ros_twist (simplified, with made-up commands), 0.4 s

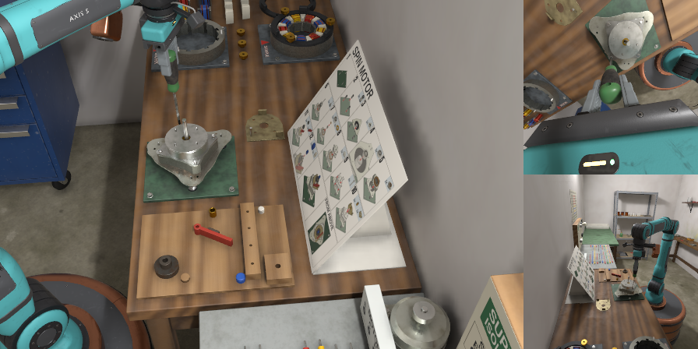R 522 183 1048, 1 0 -100, -68 -74 -1, 31. Camera 233 -841 1801, 30 62 -73, 89 -46 -1

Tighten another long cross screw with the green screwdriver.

twist: {linear: {x: 0.000, y: 0.000, z: -0.011}, angular: {x: 0.00, y: 0.00, z: -0.28}}
gripper: {position: 0.022}
